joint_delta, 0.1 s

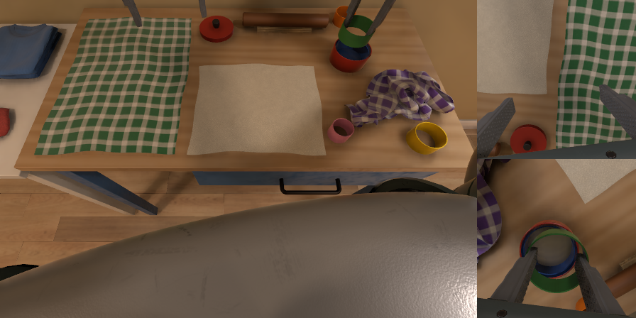R joints 80 63 -71 97 -94 101 -90, 594 -454 938, 0 0 -100, 84 54 0, 57. L joints 96 16 -77 90 -84 104 -105, 608 23 1042, 0 0 -100, 0 100 0, 128. Torso joints 647. Base. Head -13 66. Camera 113 -15 1349, 39 -9 -92, -22 -98 0

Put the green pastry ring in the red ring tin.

R477516495501489476485505 L500500500500500500499500 B500500500
